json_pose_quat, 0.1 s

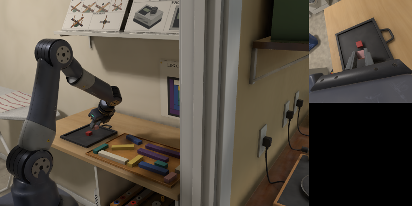R 482 160 73, 6 66 -75, 100 -9 0, 23. Base. Camera -360 -835 591, 76 57 -31, 60 -80 -3
{"arm": {"position": [0.482, 0.160, 0.073], "rotation": [0.238, -0.693, -0.629, -0.259], "gripper": 0.023}, "base": [0.000, 0.000, 0.000]}

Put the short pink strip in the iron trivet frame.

{"arm": {"position": [0.486, 0.188, 0.060], "rotation": [0.253, -0.667, -0.653, -0.253], "gripper": 0.013}}
